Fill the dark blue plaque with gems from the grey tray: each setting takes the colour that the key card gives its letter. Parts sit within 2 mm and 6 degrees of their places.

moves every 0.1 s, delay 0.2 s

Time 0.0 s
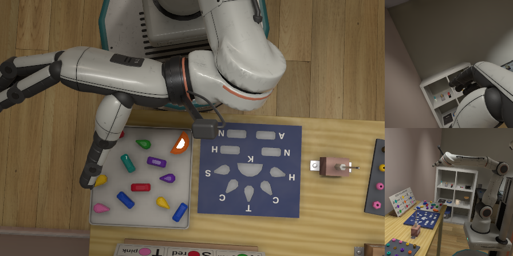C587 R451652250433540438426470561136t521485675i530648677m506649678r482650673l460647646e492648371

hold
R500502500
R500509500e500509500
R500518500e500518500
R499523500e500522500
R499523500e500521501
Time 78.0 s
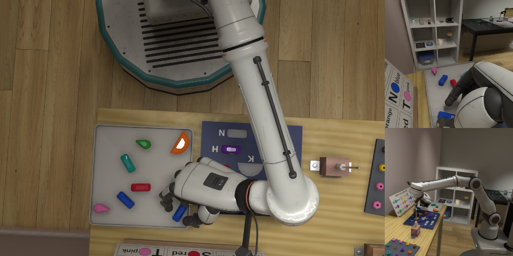C587 R496745215469585457419500559012t522543677i522592678m509562605r486557594l470555585e511678323

R496501504t500503500i500496500m500500499r500500499l500500499
R495500505t500505499i501494499m500500496r500501497l500501497
R494499505t500499500i499500500m500500501r500500501l500500501
R495498504i499503501
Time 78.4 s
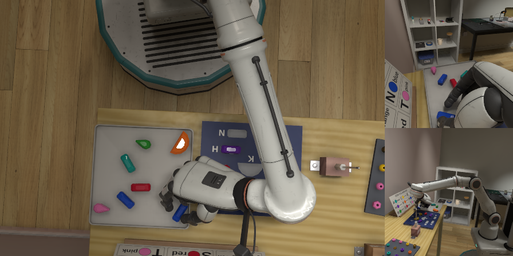C587 R495746216469585457419500559008t522545676i522588678m509562604r486557593l470555584e511678323

R496499503i499504501l500500502
Rl500500501
R500500500
R502500499
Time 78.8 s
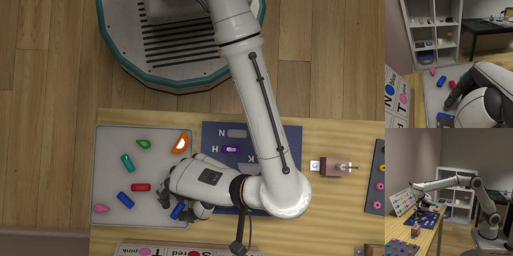C587 R493746217469585457419500559009t522544676i522589678m509561605r486557594l469556584e510676325

R503502498l501500500
R502503499
R501503500
R500502500
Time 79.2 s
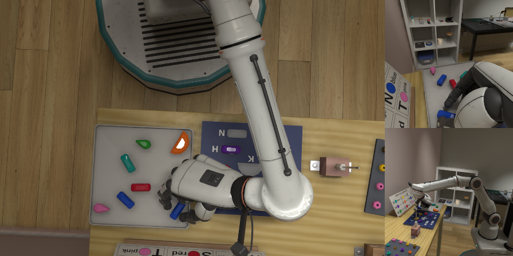C587 R494747216469585457419500559010t522544676i522589678m509561605r486557594l470555585e510677324

hold
hold
R499499501t499502500i500497500
Rt500504500i501495500
Ri501494500
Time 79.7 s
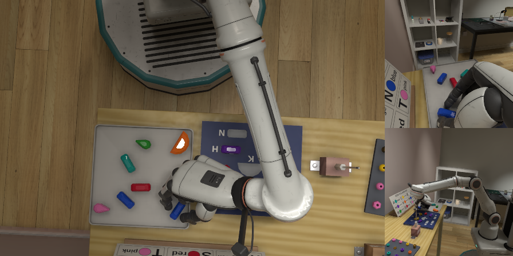C587 R494748216469585457419500559009t522544676i522589678m509561605r486557594l470556585e510678323

Rt500504500i501494500
Rt500503500i501494500
Rt500502500i500497499m500500499r500500499
Rt500506498i500494497m500500497r500501497l500500497
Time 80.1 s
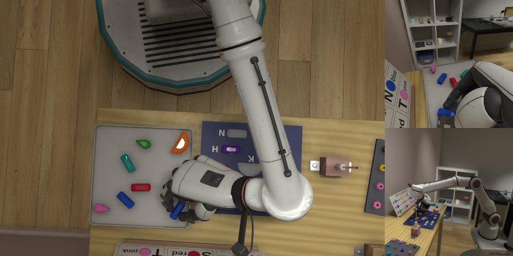C587 R494748216469585457419500559003t522548677i523583679m509561606r486557594l470556585e510678324

Rt501509497i501492497m500499495r500500496l501500496
Rm500500495r500500496l501501496
Rt501510498i502491498m500500495r500500496l501501496
Ri501491497m500500495r500500496l501501496
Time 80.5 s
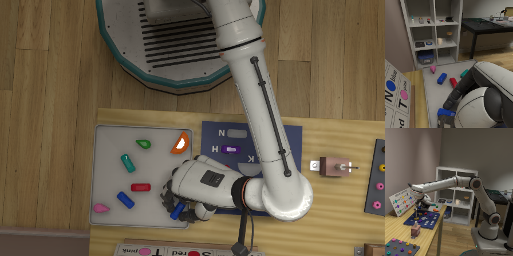C587 R494748216469585457419500559002t522548676i523582678m509561602r486557591l470556582e510678324

Rm500500496r500501496
Rm500500496r500501496l500501497
Rt501509497m500500496r500501496l500501497
hold
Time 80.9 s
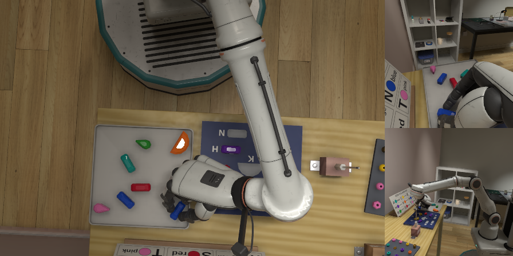C587 R494748216469585457419500559002t522548677i523581678m509562596r486558586l470557577e510678324

R499500501m500500496r500501496l500501497
hold
Rm500501497r499502498l500501498
hold
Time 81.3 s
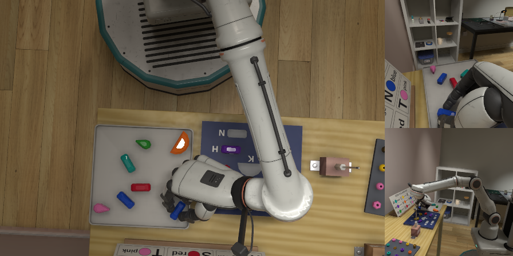C587 R494748216469585457419500559002t522548676i523581678m510562592r486558581l469558574e510678324

Rm500502498r499502499
hold
R499498501
R499495501
R499491501
R500486501
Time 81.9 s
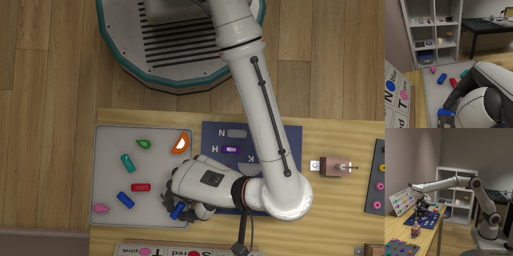C587 R494748216469585457419500559003t522548676i523581678m510564589r485560580l469559572e510677324

R500484501499499500500
R501483502499496500500
R502486504500492501500
R503488505500487501500
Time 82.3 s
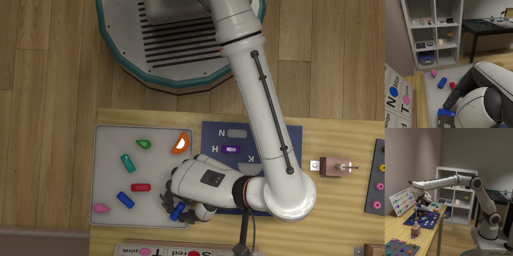C587 R495742216469584456419501558003t522548676i523581678m510564589r485560580l469559572e510677325

R505493507500483500500
R507496509500482499500
R509499510500481500500
R511499510500481500500
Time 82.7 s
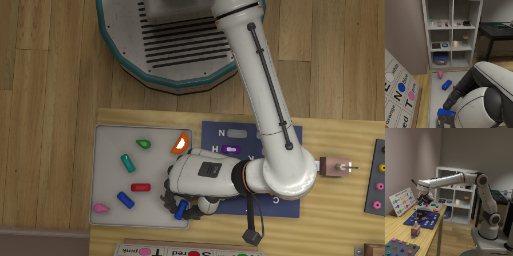C587 R497738218479584451408500540003t522548676i523581678m510564589r485560580l469559572e508671334

R513499512500480500500
R515499513500480499500
R516499514500480499500
R517498514500481499500
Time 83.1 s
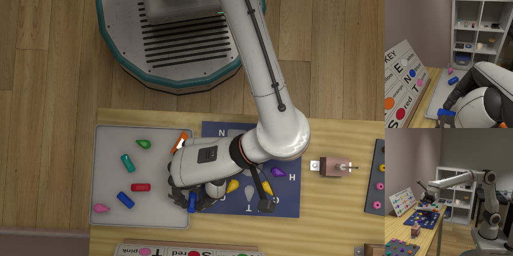C587 R503739222493584447401500512003t522548676i523581678m510564589r485560580l469559572e503664348

R518498514500481500500
R520499515500481500500
R520499515500481500500
R520499515500481499500
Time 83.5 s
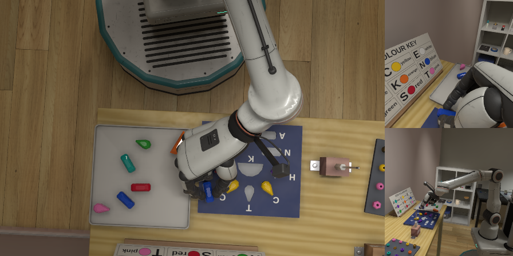C587 R512738227509584447402500482003t522548676i523581678m510564589r485560580l469559572e498661362

R521499515501480499500
R521499515501480499500
R520499514500480500500
R520499513500481500500
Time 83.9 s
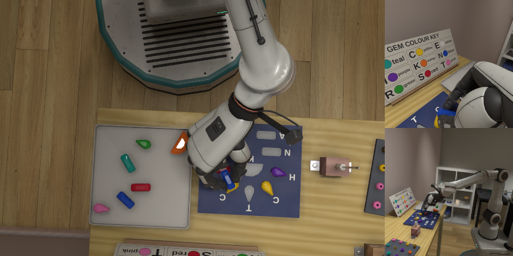C587 R522738234525584452411500454003t522548676i523581678m510564589r485560580l469559572e494660373

R520499513500481499500
R519499512501480499500
R518499511501480499500
R517499510500480499500
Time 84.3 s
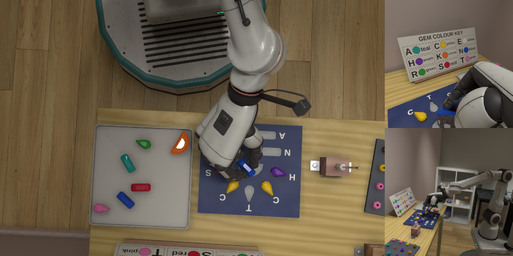C587 R532739240537584461428500431003t522548676i523581678m510564589r485560580l469559572e490660382

R515500508500481499500t501510497i501493498r500501499
R512500507500482500500
R511501506500483500500
R509501504501484499500
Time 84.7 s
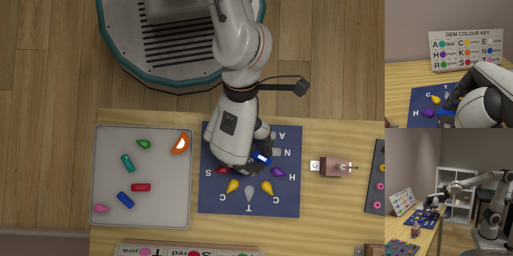C587 R540739245547584474451501413003t522548676i523581678m510564589r486561580l469559572e489661386

R507502503501485499500
R506503502500485499500
R506504502500485500500
R505504501501487500500
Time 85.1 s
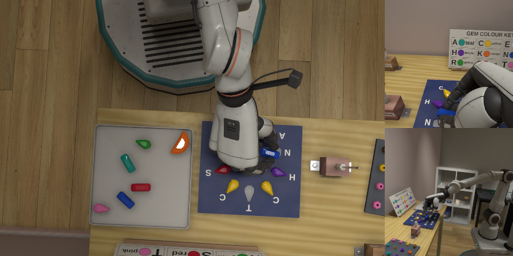C587 R545740247552585486473501404003t522549676i522582678m510564589r486561579l469559572e490661386

R504503501501490499500
R502502500500493499500
R500502500
R499501500500499499500
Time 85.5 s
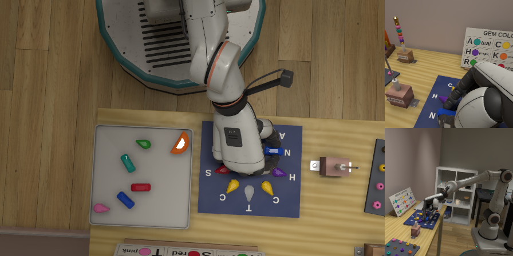C587 R547742248553585496490501401003t522549676i522582678m510564589r486561579l469559572e492660382

hold
hold
R500501500501501500500
R500503500502501499500
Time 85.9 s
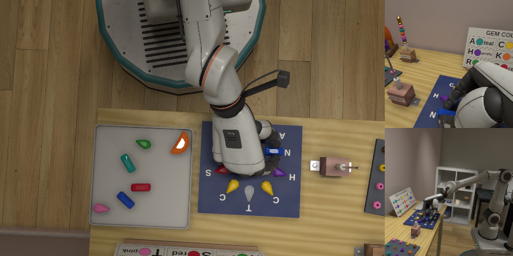C587 R547742248554584497492501400003t522549676i522582678m510564589r486561579l469559572e492660381

R500505500
R499505500501501500500
R499505500
R500504500
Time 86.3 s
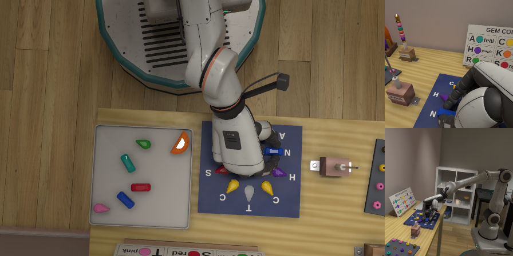C587 R547744248555584498491503400003t522549676i522582678m510564589r486561579l469559572e492660380

R500504500
hold
R499501501
hold
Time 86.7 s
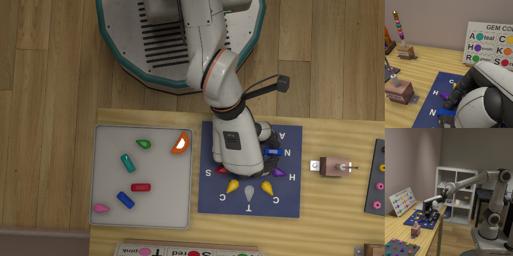C587 R548746248554584498490504401003t522549676i522582678m510564589r486561579l469559572e492660379

hold
hold
Rt501505499i501496499
Rt499500500i500499500
Rt500499500i500501500
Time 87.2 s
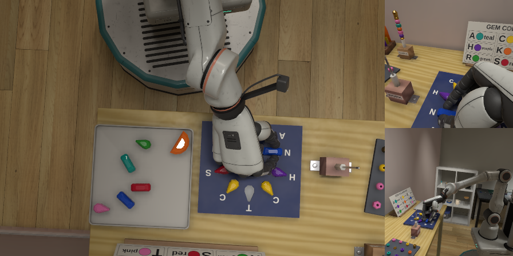C587 R547746248554584498490504401003t522549676i522582678m510564589r486561579l469559572e492660379

Rt500498500i500502500
Rt500498500
Rt500497500i499503500
Ri499503500
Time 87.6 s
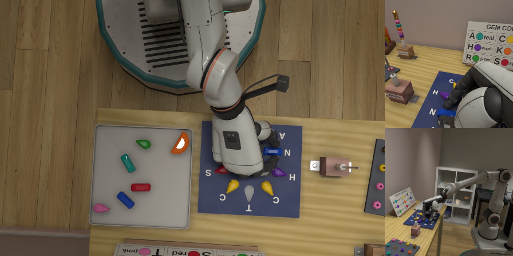C587 R547746248554584498490504401006t521547676i523584679m510564589r486561579l469559572e492660379

Rt500499500i499503500
Ri499503500
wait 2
Rr501500500l499500500
R500498500
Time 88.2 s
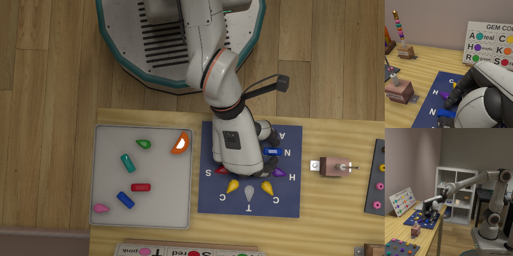C587 R547746248554584498490504401010t521545676i522587678m510564589r486561579l469559572e492660379

R500495500
R499491500i499502500m500500503r500499502l501499503
R499487500i500501500m500495506r500496505
R498485500500498500500t500495500i500505500m499499508r499497509l502497508
R495484500500496500500t500489500i500510500m499497507r499499506l501499504
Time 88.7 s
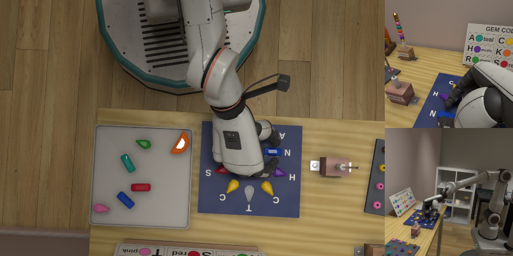C587 R547743248554584498490503401010t521545676i522589678m510564590r487560581l468558574e492660380

R490487500500492500500m499501510r499499503l502497505
R484490500500488500500m500500507r500500503l501498504
R477495499500484500500m500502505
R472497499500482500500m500501503r500500503
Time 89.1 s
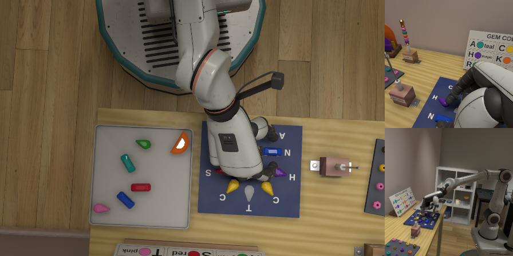C587 R544738248554584502499503400024t521535676i522599678m509561601r486557588l470555580e493660380

R468499500499481500500r500500503l500501502
R464499500499480500500r500500503
R460500500500479500500
R459502500501480500500
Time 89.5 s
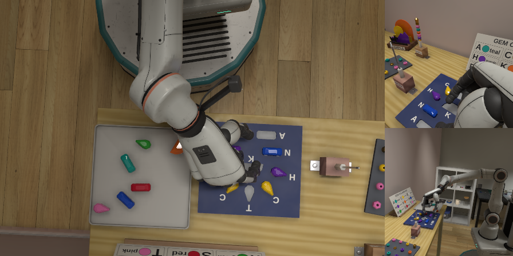C587 R532736249551585515526501403026t521533676i522600678m509562605r486557592l470555584e493660372

R459504501501480500500
R461505501500480500500
R463507500500480500500
R467507500501480500500
